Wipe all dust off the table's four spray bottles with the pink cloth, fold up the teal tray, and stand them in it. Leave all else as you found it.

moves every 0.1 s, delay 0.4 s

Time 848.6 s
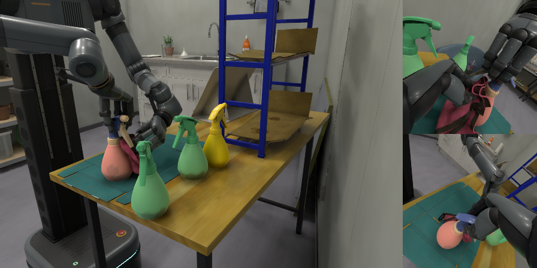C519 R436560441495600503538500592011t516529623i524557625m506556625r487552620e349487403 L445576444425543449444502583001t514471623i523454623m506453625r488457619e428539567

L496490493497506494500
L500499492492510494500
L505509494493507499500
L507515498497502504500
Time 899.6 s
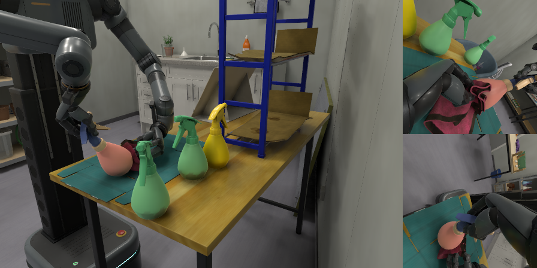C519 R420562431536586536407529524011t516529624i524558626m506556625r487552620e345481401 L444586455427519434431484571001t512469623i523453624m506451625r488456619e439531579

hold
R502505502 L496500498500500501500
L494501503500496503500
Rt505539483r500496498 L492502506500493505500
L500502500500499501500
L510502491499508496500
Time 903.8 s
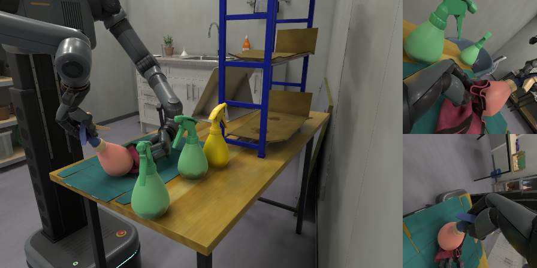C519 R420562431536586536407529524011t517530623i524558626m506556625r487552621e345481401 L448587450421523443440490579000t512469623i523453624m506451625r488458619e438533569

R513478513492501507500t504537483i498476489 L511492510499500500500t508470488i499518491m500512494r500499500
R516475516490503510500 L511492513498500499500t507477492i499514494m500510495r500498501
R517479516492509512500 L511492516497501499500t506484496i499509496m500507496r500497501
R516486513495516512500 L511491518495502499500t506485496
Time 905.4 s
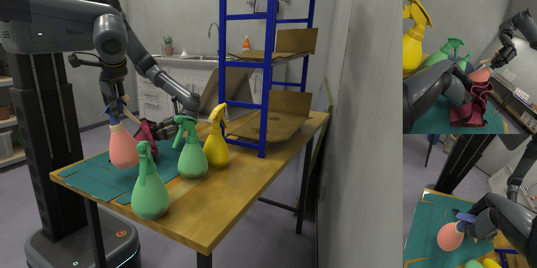C519 R437549439510599496469507595011t516530623i524558626m506556625r487553621e359475403 L455576481415515449453526585001t514469623i523453624m506451625r488456619e434534582

R499504494494524494500 L512479501507505488500
R506500500500523498500 L514475496511504487500
R514496508508521501500 L516474493514503486500
R521492514515519503500 L516474491514503485500
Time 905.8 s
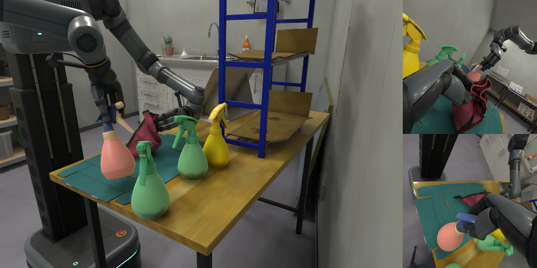C519 R434553433514595473509526596011t516530623i524558626m506557625r487553621e346470400 L458570486414525455463532587001t514469623i523453624m506451625r488457619e438529588

R526490519520519505500 L516474490515503485500
R527492520522518505500e518510504 L516474490515502485500t507469487i499518491m500511494
R520501515518513504500e515511504 L514477491513502487500t506476491i499514493m500509495r500499501
R512510509511508502500 L510481493510502490500t505483495i499510496m500507497r500498501
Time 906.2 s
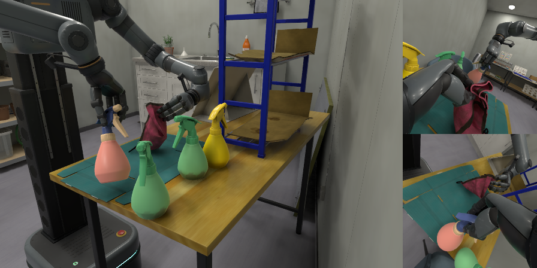C519 R436553433507595471538524589011t516530623i524558626m506557625r487553621e346471400 L463561485418545464473524593001t514470623i523453624m506452625r488457619e445521591

R504515504 L508484494509501491500t505484496i499508497m500506497
R500515501m500486492 L507487495508501492500t505484496
R499512500 L504492497
R500509500
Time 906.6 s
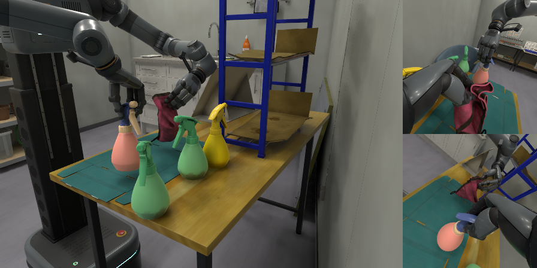C519 R446552442496600501559501580011t516530623i524558626m506557625r487553621e354477402 L470551482430569481480507598001t513470623i523454624m506452625r488456619e457507591

R500506501 L500500500500500500500
R500505501
hold
hold
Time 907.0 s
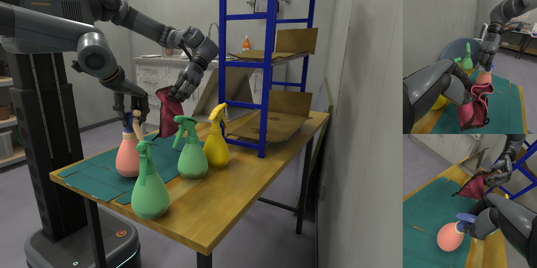C519 R447557443496600503561500579011t516530623i524558626m506556625r487553621e355480403 L473547480436576488482500598002t513472623i523455623m506452625r488455620e460504589

hold
Rt503531489i498481492m500489495
Rt501512497i499492498m500496498r500499500
Rt500499500i500501500m500501500r500501500
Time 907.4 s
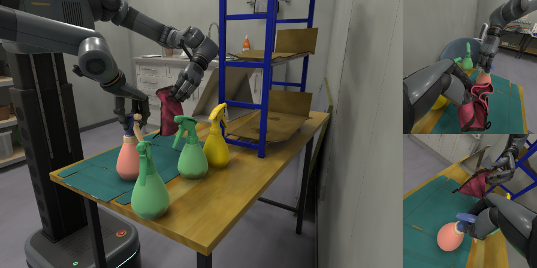C519 R447559443496600503561500579011t516530623i524558626m506556625r487553621e355481403 L473547480437576488482500598002t513472623i523455623m506452625r488455620e460503589

Rr500501500
Rt500499500i500502500m500502500r500502500
Rt500499500i500502500m500502500r500503500
Rt500497499i501506499m500506499r499507500
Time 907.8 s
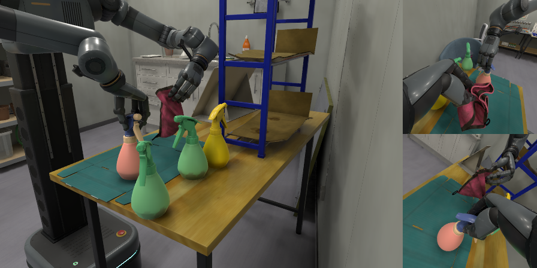C519 R447559443496600503561500579012t516529624i524558626m506557625r487553621e355481403 L473547480437576488482500598002t513472623i523455623m506452625r488455620e460504589

Rt501492499i501511499m500511499r499513500
Rt501489500i501514499m500514500r498517500
Ri501510499m500511500
Rt500496500i500504500r499508500
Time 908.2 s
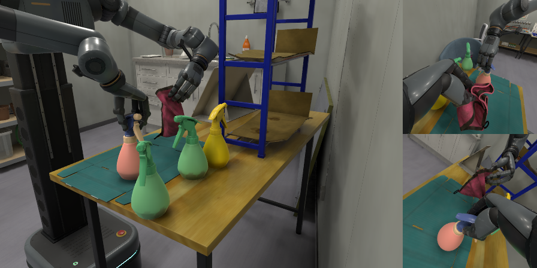C519 R447559443496600503561500579017t516527624i525561626m506560625r487556621e355481403 L473547480436576488482500598002t513472623i523455623m506452625r488455620e460504589

Rt500501500
hold
R499496500t500502500
R499491500
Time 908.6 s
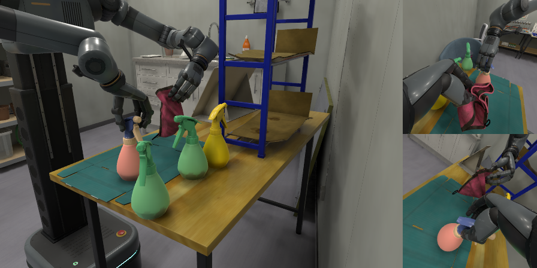C519 R447559443496600503561500579041t517517624i526575625m506574625r485573621e355481403 L473547480436576488482500598002t513472623i523455623m506452625r488455620e460504589

R500483500
R500476499
R501471499
R501471500e498485498
